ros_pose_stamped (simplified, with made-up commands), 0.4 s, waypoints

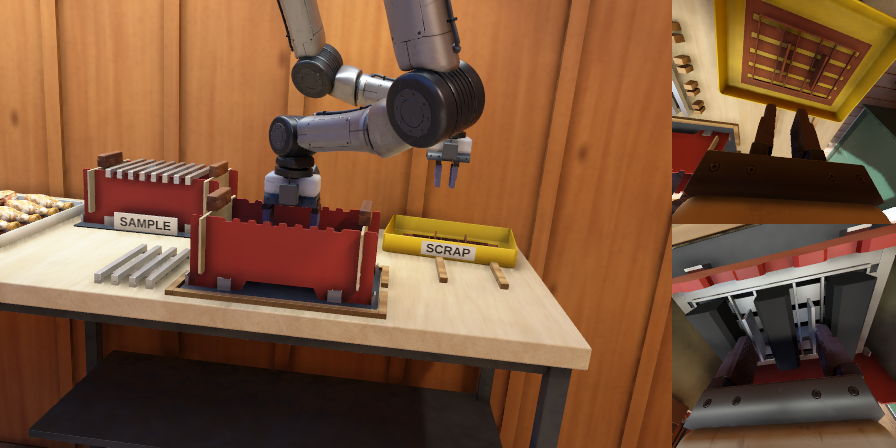R 57 40 943, 0 0 -100, 91 -41 0, 73. L 457 203 1008, 1 0 -100, 91 -41 0, 22. Base. Camera -192 -949 1219, 31 92 -25, 95 -30 7
right_pose: {position: {x: 0.0569, y: 0.0400, z: 0.9425}, orientation: {x: 0.840, y: 0.543, z: 0.002, w: 0.001}}
right_gripper: {position: 0.0729}
left_pose: {position: {x: 0.4566, y: 0.2034, z: 1.0085}, orientation: {x: 0.838, y: 0.545, z: 0.004, w: 0.000}}
left_gripper: {position: 0.0218}
base: {forward: 0.0000, left: 0.0000, turn_left: 0.000}

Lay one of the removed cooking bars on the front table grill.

right_pose: {position: {x: 0.0823, y: 0.0431, z: 1.0392}, orientation: {x: 0.837, y: 0.547, z: -0.001, w: 0.002}}
right_gripper: {position: 0.0219}
left_pose: {position: {x: 0.4567, y: 0.2032, z: 1.0087}, orientation: {x: 0.838, y: 0.545, z: 0.004, w: 0.000}}
base: {forward: -0.0001, left: 0.0001, turn_left: 0.000}
